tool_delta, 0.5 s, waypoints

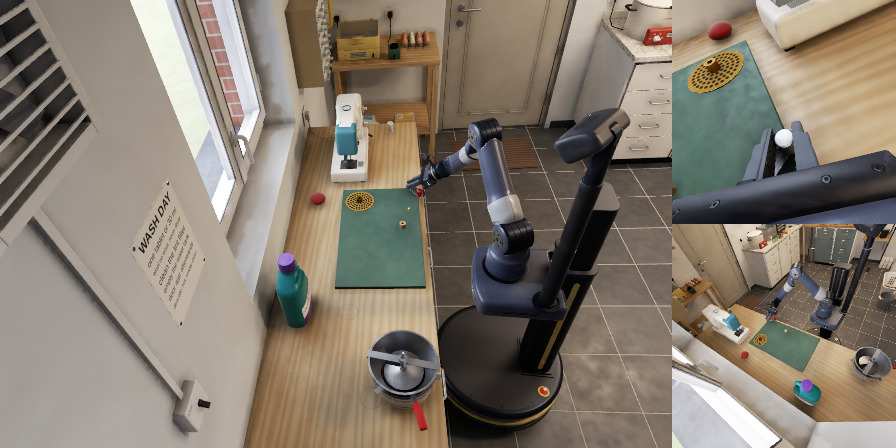R 197 1331 1568, -79 57 21, 26 0 97, 21. Base. Camera 1371, -7 70 71, 99 10 0

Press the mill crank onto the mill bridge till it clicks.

R520500486500500500479
